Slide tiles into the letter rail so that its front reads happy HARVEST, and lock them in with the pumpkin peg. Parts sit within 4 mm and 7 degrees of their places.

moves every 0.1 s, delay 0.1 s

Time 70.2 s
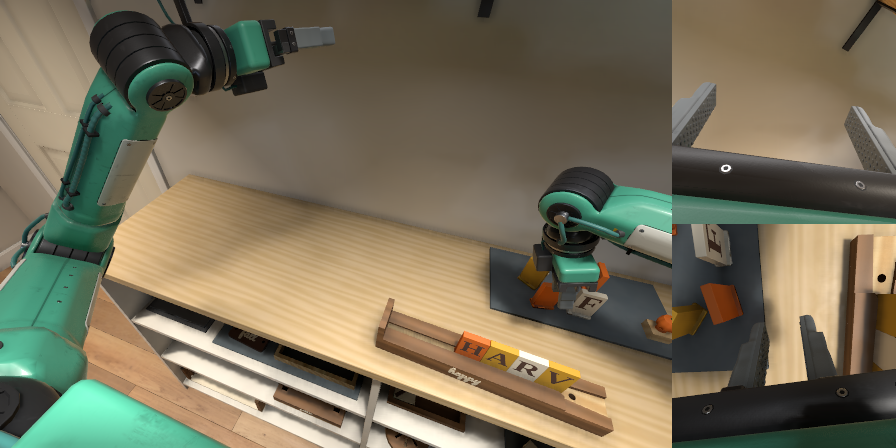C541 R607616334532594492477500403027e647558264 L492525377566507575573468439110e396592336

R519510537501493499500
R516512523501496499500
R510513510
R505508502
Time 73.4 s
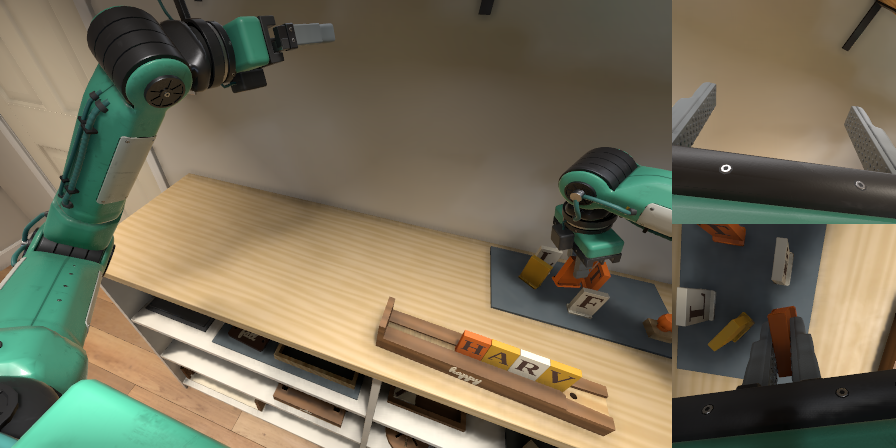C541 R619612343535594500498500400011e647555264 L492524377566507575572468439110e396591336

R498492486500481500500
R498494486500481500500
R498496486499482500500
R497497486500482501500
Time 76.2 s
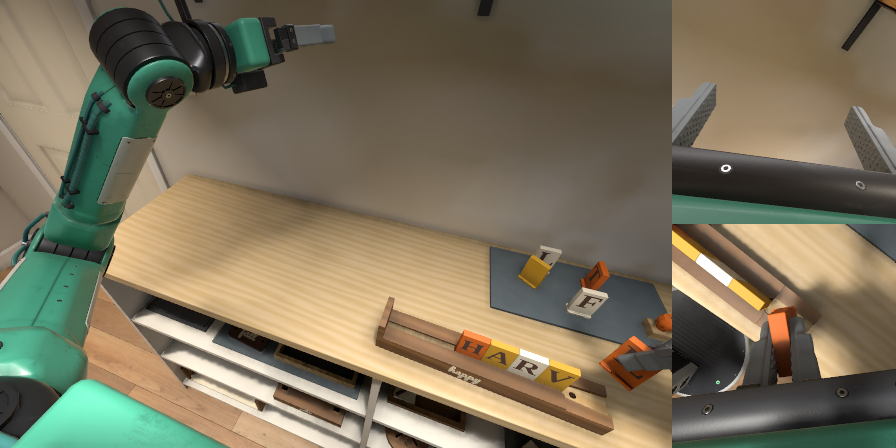C541 R608609299485594531590500544011e663558202 L492524377566507575572468439110e396591336

R495502484500481500500
R496503483500482500500
R496505484500482500500
R496506485500481500500
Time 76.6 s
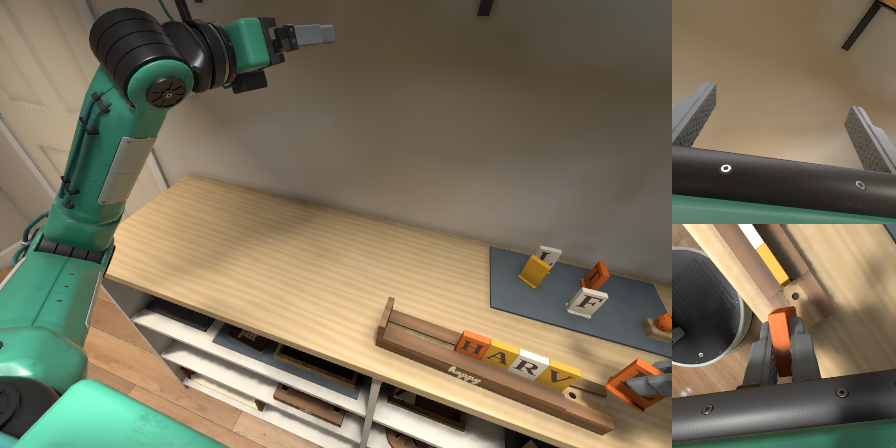C541 R606610292477594526574500567011e662559196 L492524377566507575573468439110e396591336

R497508485500481500500
R497511485500481500500
R497518485500482500500
R497523486500484500500
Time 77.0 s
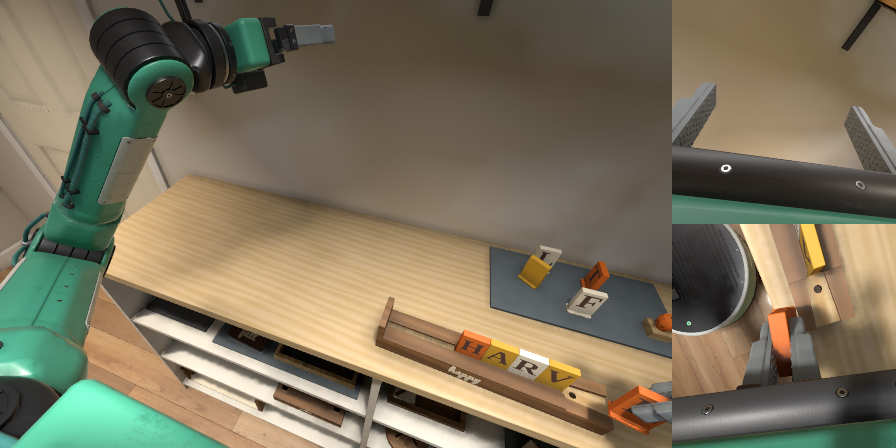C541 R605615286470594518551500586011e662560192 L492524377566507575573468439110e396591336

R498523491499491500500
R499520496499497500500e501500504
R499511499
hold
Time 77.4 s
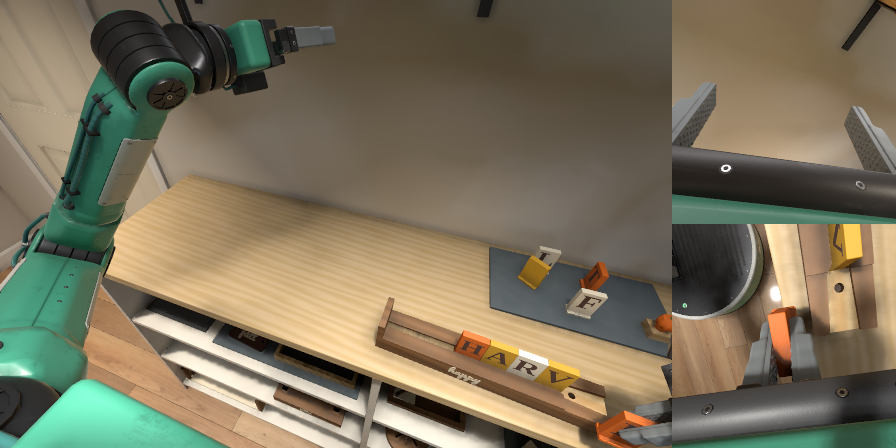C541 R604626283468594513541501591011e661562192 L492525377566507575573468439110e396592336

hold
hold
R504499507501500500500
R509499515
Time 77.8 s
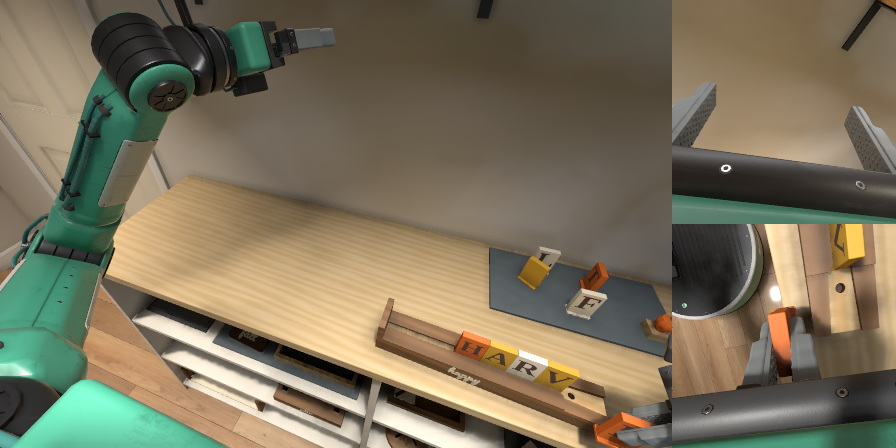C541 R605626284468594514541500591011e662562192 L492525377566507575573468439110e396592336

R512499520
R512500522501500501500
R510501519
R508503515e502499514
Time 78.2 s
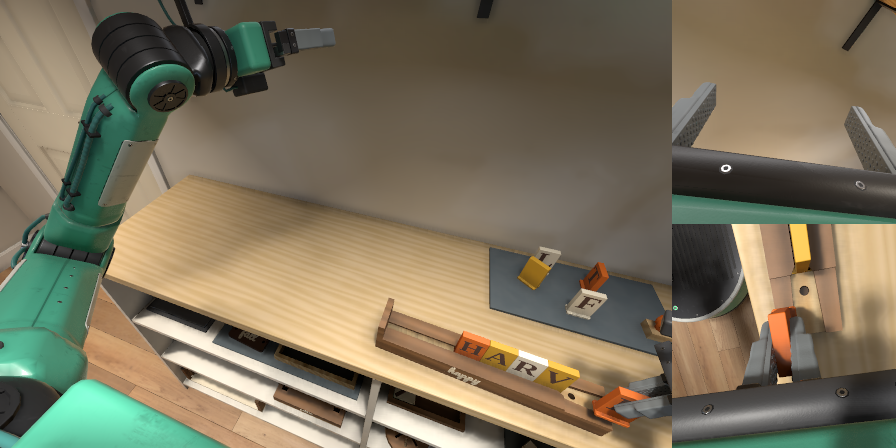C541 R610626293467593515541500591011e662563198 L492525377566507575573468439110e396592336

R504505510e502498511
R501507506
R500508502
R499508500
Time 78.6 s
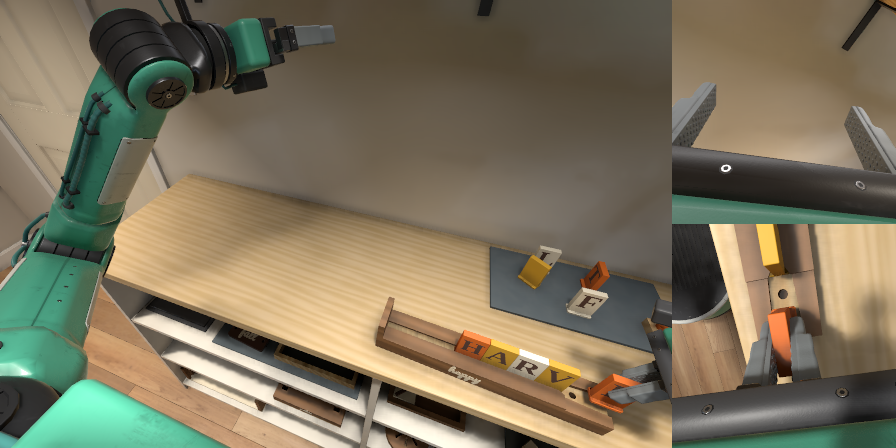C541 R612628297467593515541500591011e663562202 L492524377566507575573468439110e396592336

R498507499
R498505499
R498503500
hold
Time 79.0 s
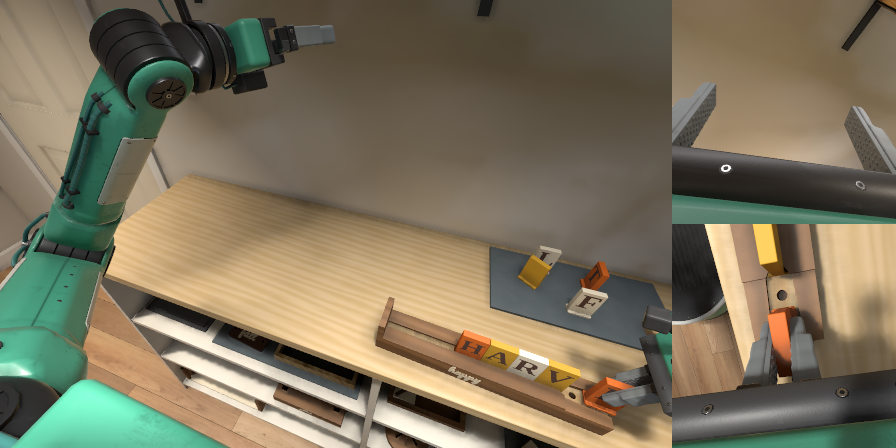C541 R611631297467593515541500591011e663563203 L492524377566507575573468439110e396592336

hold
hold
hold
R500500499
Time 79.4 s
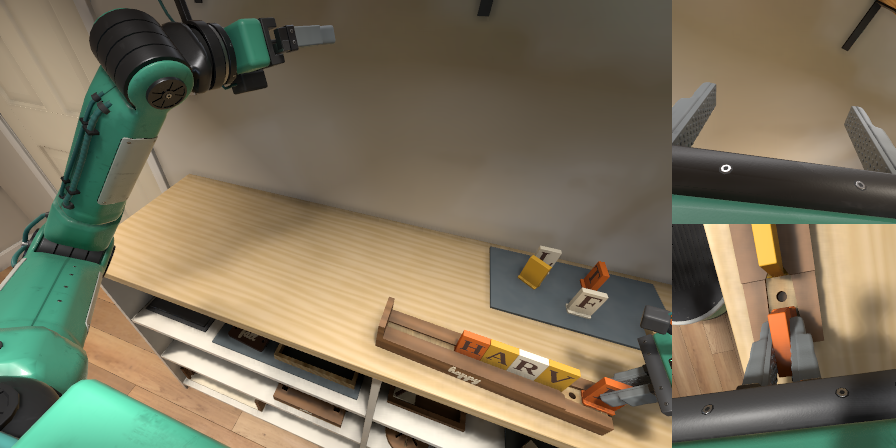C541 R611632297467593515541500591011e663563204 L492524377566507575573468439110e396592336

R500501499
R500502499
R499502499
R499502499
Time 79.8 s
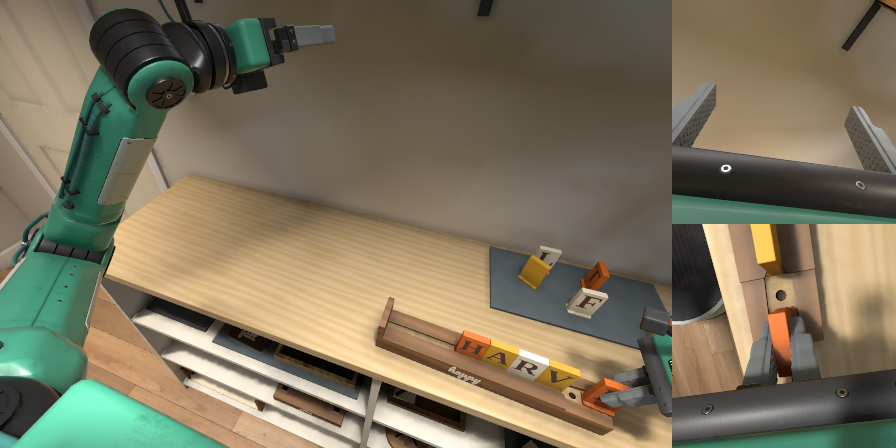C541 R612633297467593515541500591011e663563204 L492524377566507575573468439110e396592336

R499499499
hold
hold
hold
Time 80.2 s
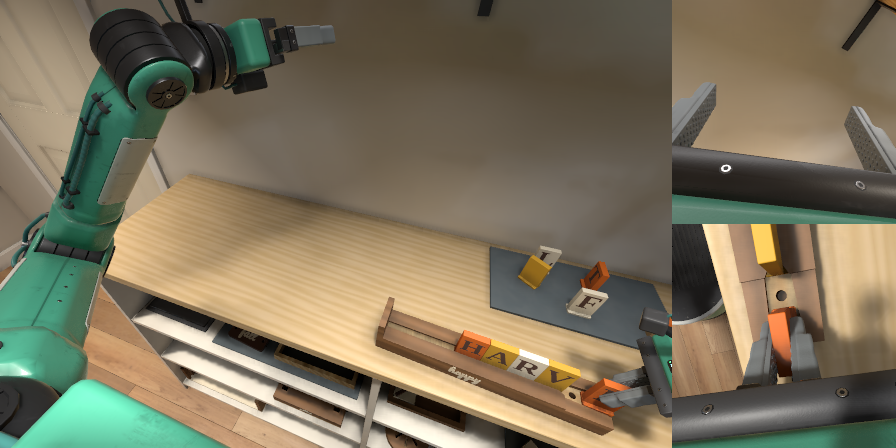C541 R611633297467593515541500591011e663563204 L492524377566507575573468439110e396592336

hold
hold
R495499501
R491500503
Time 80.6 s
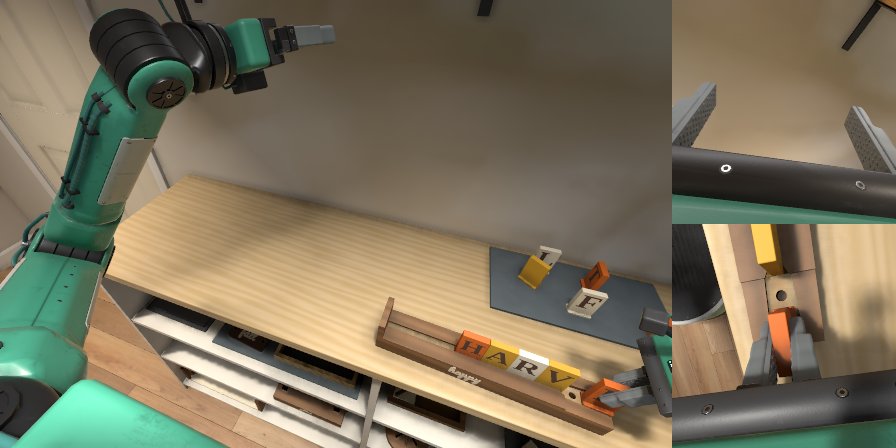C541 R611633297467593515541500591011e663563204 L492524377566507575573468439110e396592336

R489500504
R488500504
R488500504
R487500505
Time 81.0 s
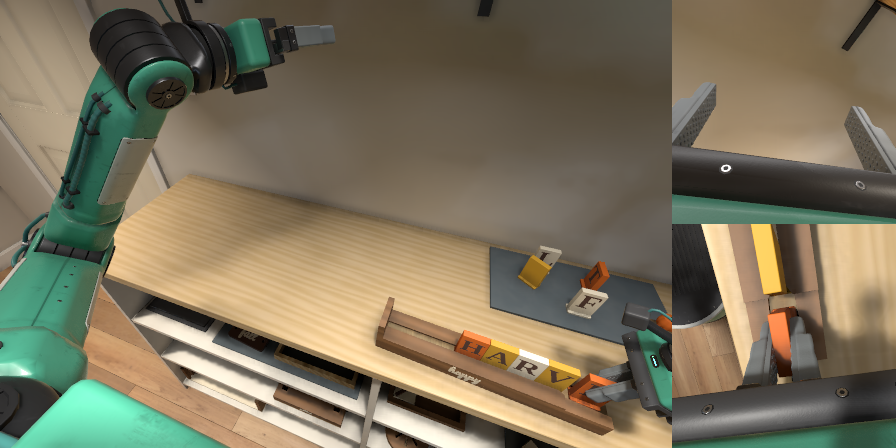C541 R607633299468593515541499591011e663563207 L492524377566507575573468439110e396592336

R486500505
R485500505
R485500505
R485500505
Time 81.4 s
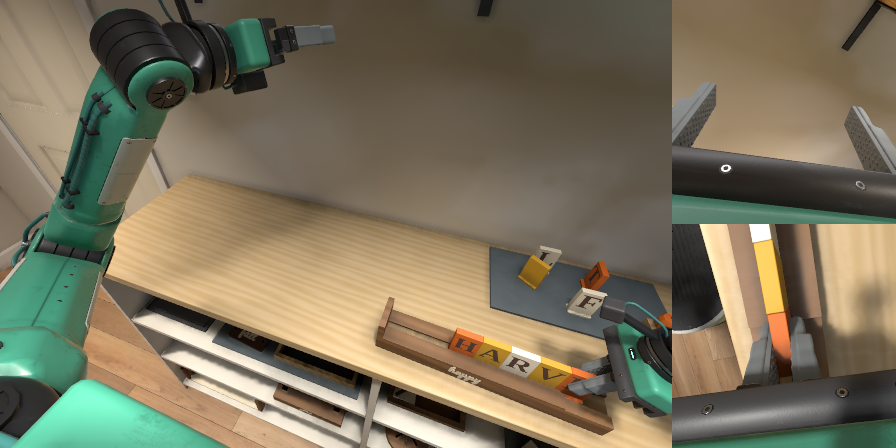C541 R601633302468593515541499591011e663564213 L492524377566507575573468439110e396592336

R487500505
R489500504
R491500502
R493500501
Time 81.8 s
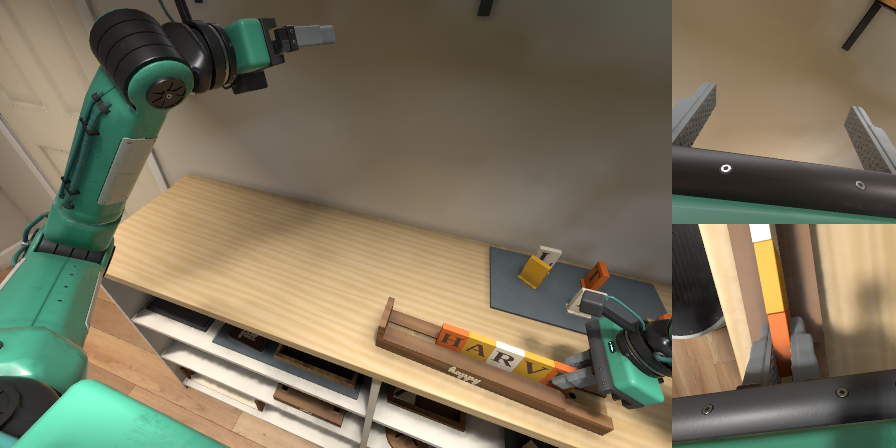C541 R596633304468593515541500591011e663564218 L492524377566507575573468439110e396592336

R496500501
hold
hold
R500500499501500500516
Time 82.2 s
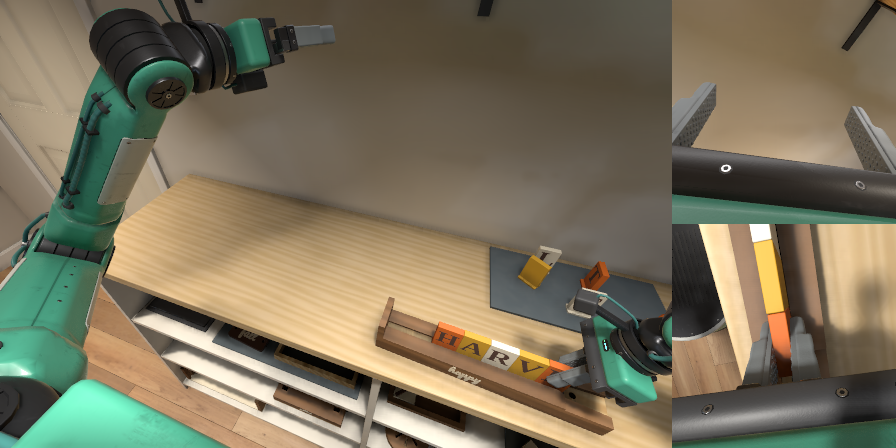C541 R594633305468593515541500591011e663565220 L492524377566507575573468439110e396592336

hold
hold
hold
R500497499
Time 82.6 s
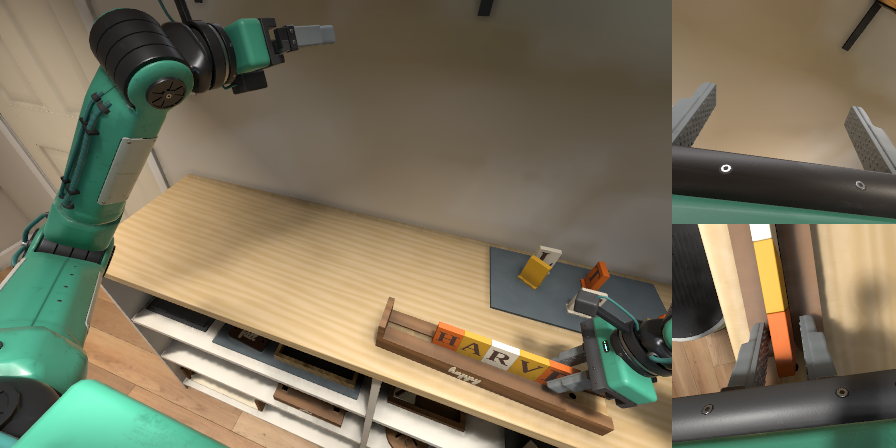C541 R594633304468593515541499591027e663565219 L492524377566507575573468439110e396592336

R501489499
R503480499
R507470503e500488500
R511465511500502500500e500487504
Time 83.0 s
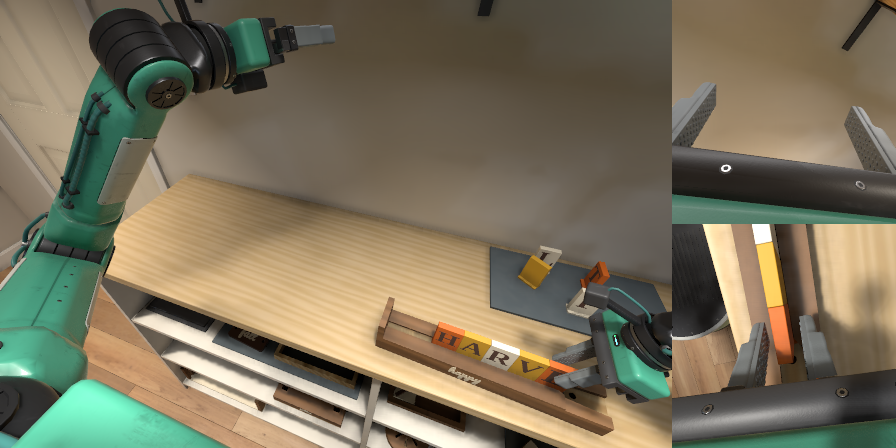C541 R595627305467593516541499591027e663564218 L492524377566507575573468439110e396592336

R516471526499507500500e499489512
R519482539499512500500
R520490546500515500500
R520495547500517500500
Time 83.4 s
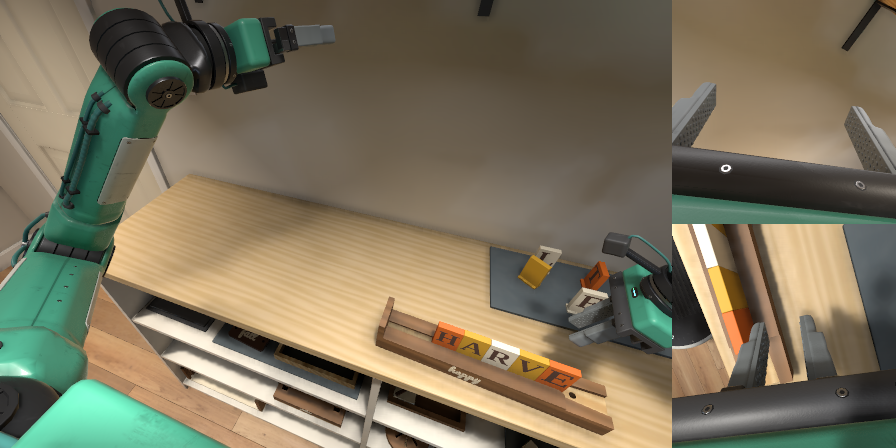C541 R603616318469593519552500585027e662559223 L492524377566507575573468439110e396592336

R520498547500518499500
R520499547501517499500e492497532
R519501547501517499500e491498532
R519503547501518499500e489501534
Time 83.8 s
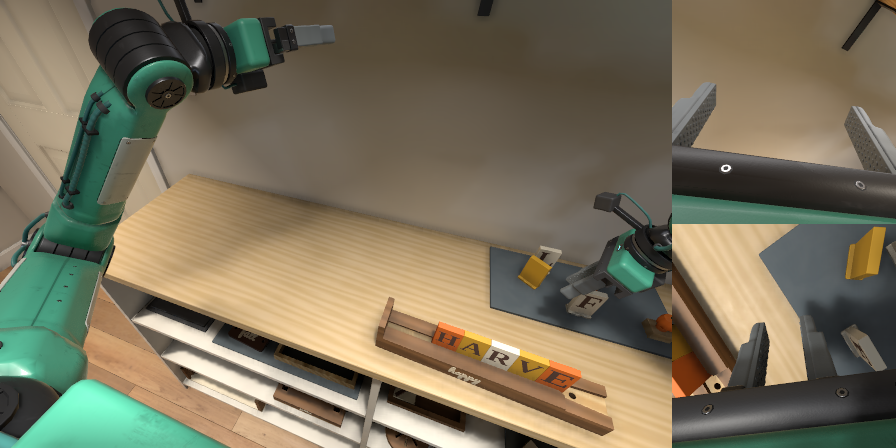C541 R612615339475593526573500569027e660558236 L492524377566507575573468439110e396592336

R517507545501516500500e488502533
R514510540500512500500
R508512528500507499500
R502512515
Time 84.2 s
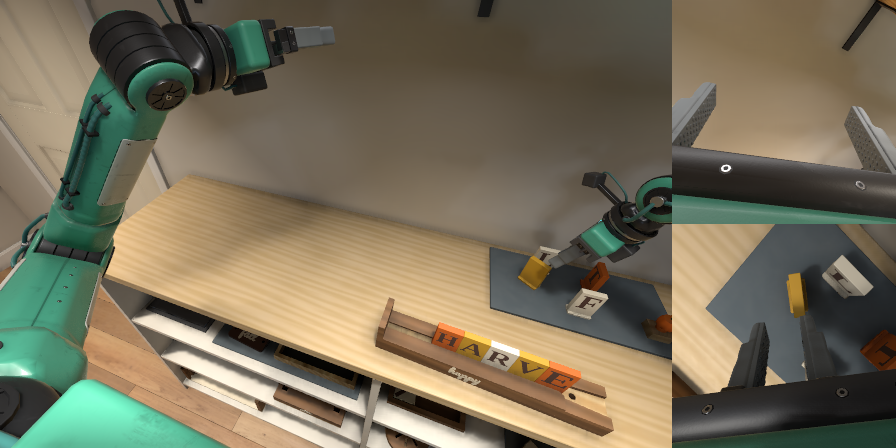C541 R619619358481594530585501552027e655559250 L492524377566507575573468439110e396592336

R500507505
R500502500
hold
hold
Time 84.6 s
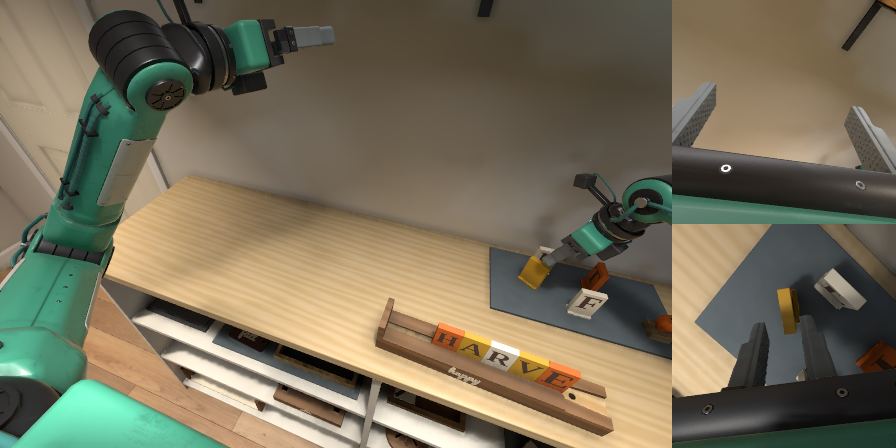C541 R620622361482594530586500551027e653560254 L492524377566507575573468439110e396592336

R500508501501501500500
R501517503
R499521504
R497520506
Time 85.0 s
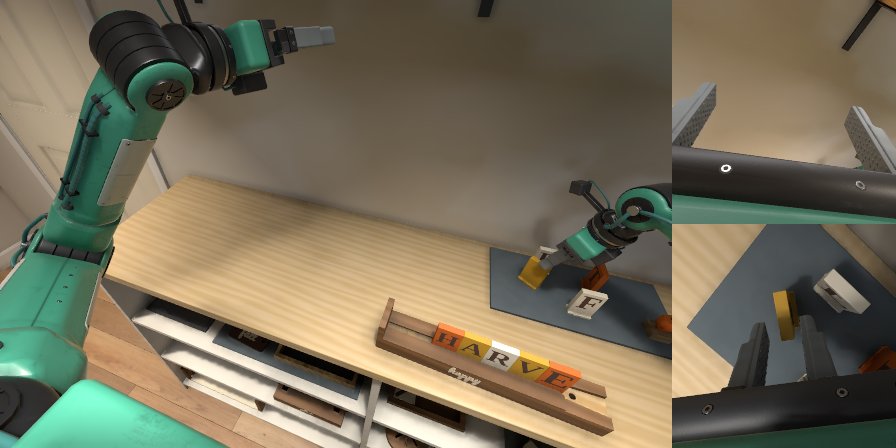C541 R620627362482593531586500551027e653562254 L492524377566507575573468439110e396592336

R496518506
R496515504
R497512502
R498509502
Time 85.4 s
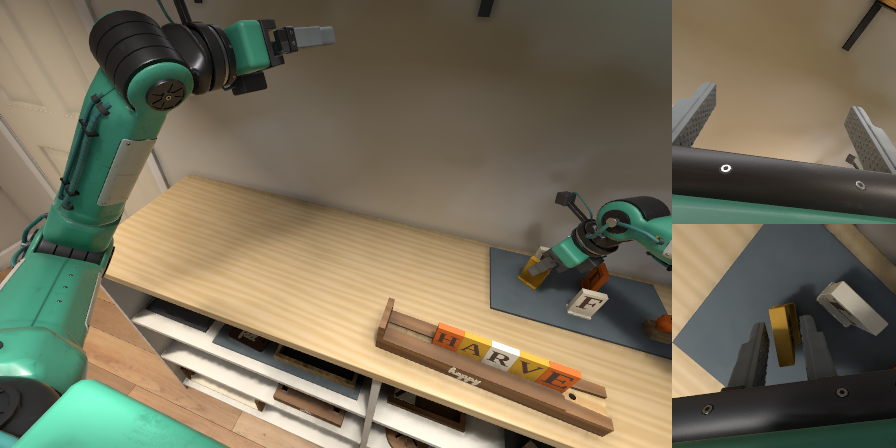C541 R618635364482593531586500551027e651566257 L492524377566507575573468439110e396592336

R499504501
hold
hold
R500499498500500500473
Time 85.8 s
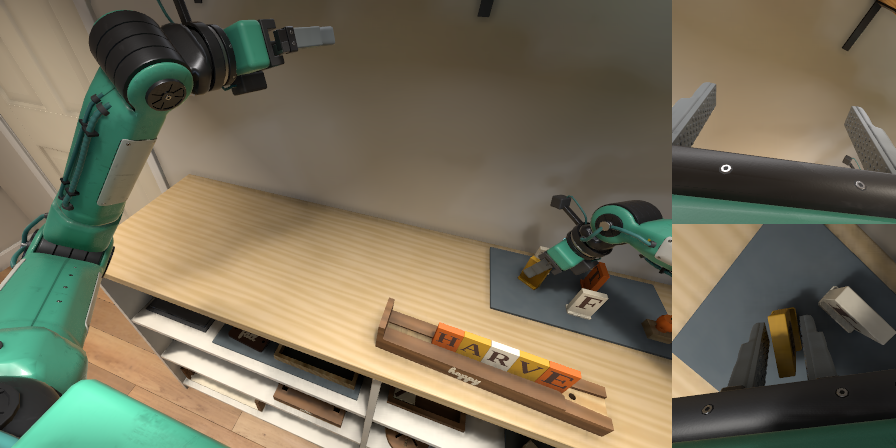C541 R618637365482593531586500551027e650567259 L492524377566507575573468439110e396592336

hold
R500499499
hold
hold
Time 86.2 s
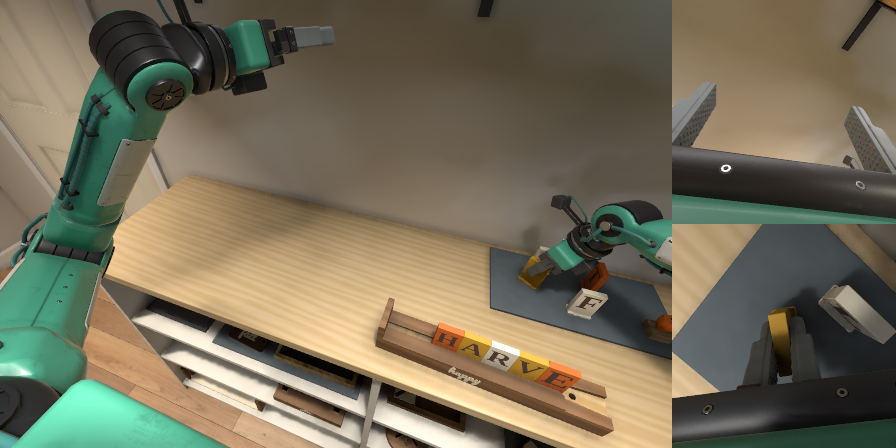C541 R618637365482593531586500551011e650567259 L492524377566507575573468439110e396592336

hold
R500488499
R500476499
R499462498
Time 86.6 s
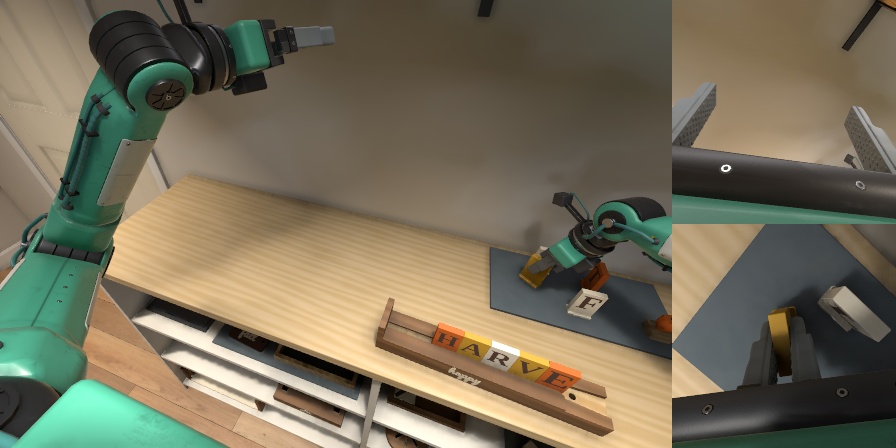C541 R618634365482593531586500551011e650567258 L492524377566507575573468439110e396592336

R499453496500501500500e502479499
R498452488500505500500e505476491 Le501501501
R496459479500510500500e508479483
R497471475500515500500
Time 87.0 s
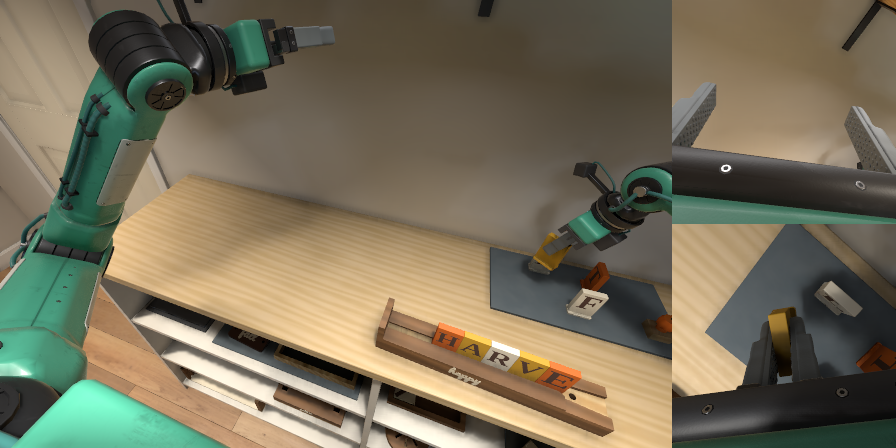C541 R618614361484593532589499546011e652557255 L492524377566507575572468439110e396591336

R498482477499517500500
R498490479499518500500
R498492481500519500500
R498493480500519500500
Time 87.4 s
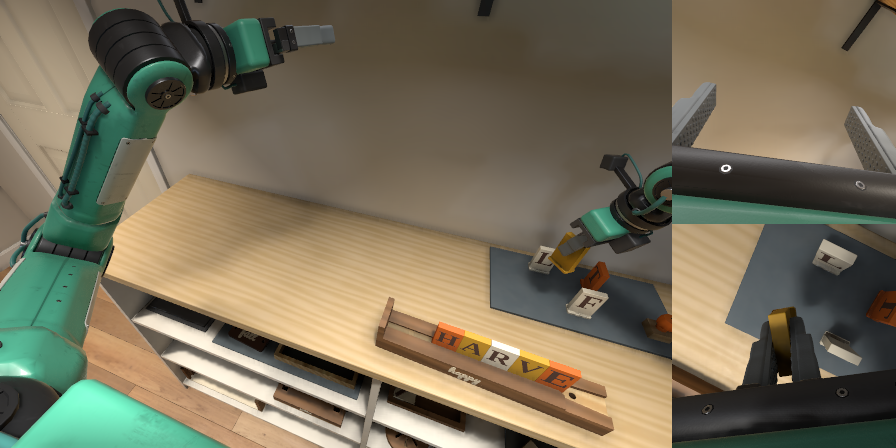C541 R616607352493593535598500521011e656552247 L492524377566507575573468439110e396591336

R497493479500518500500
R497494478500518500500
R498496479500519500500
R498497479499519500500e502494493
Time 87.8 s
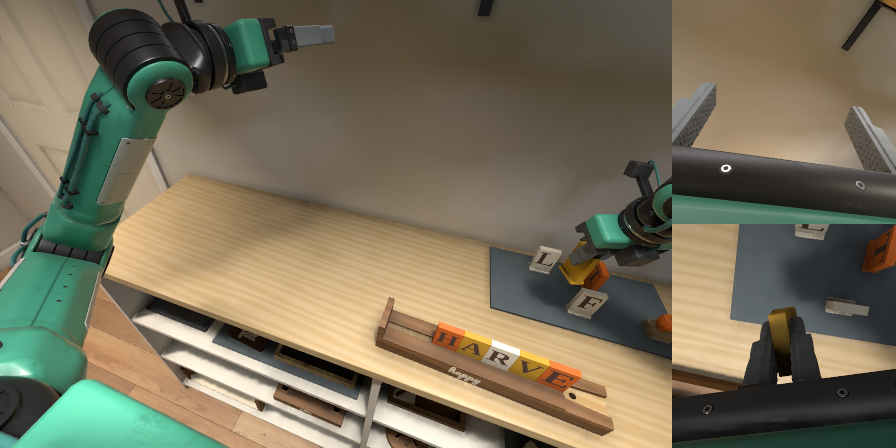C541 R615605343503593536600500492011e658550241 L492524377566507575572468439110e396591336

R498497479499519500500e501494495
R497497478500519500500e501496495
R497497478500518500500
R498498478500518500500
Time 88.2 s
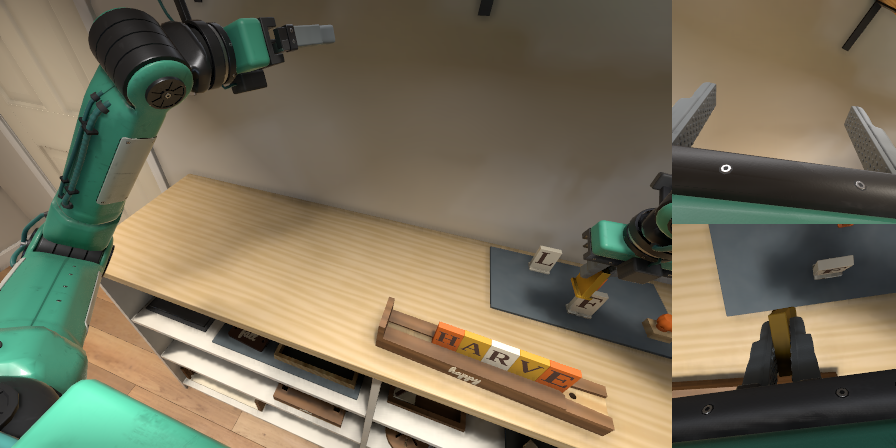C541 R614603334513593534593500464011e658548238 L492524377566507575573468439110e396591336

R498499478499519500500
R497499477499519500500
R497499477500518499500
R497499478500518499500
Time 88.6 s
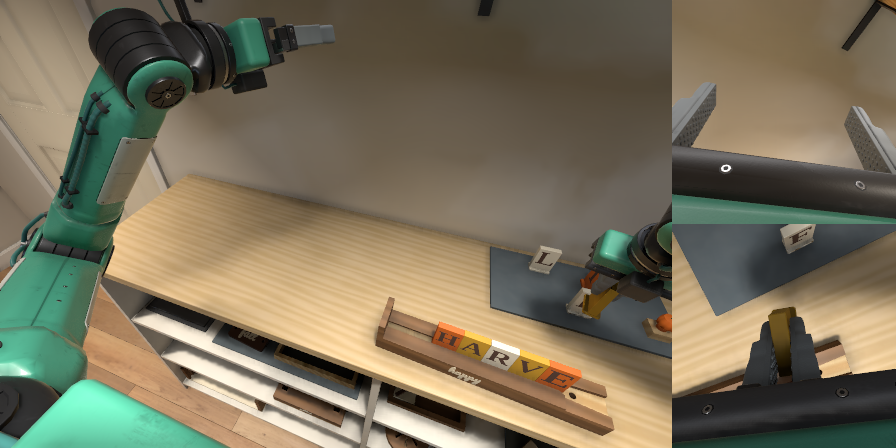C541 R613603324522593528579500439011e659547236 L492524377566507575573468439110e396591336

R497499477500519500500
R497499477499519500500e500496500
R497499477499519500500e500495500
R497499477500519500500e500496499
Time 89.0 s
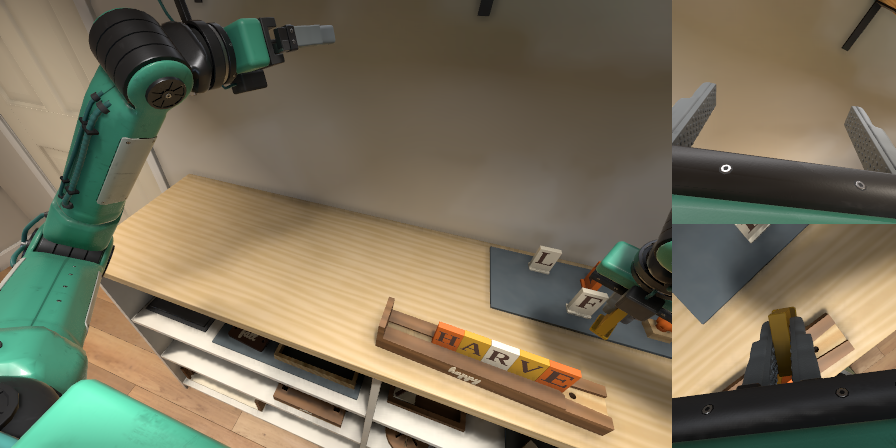C541 R612603315529593521558500419011e659546235 L492524377566507575573468439110e396591336

R497499477500519500500e500499500
R496499477500518500500
R496500477500518500500
R497500477499519500500
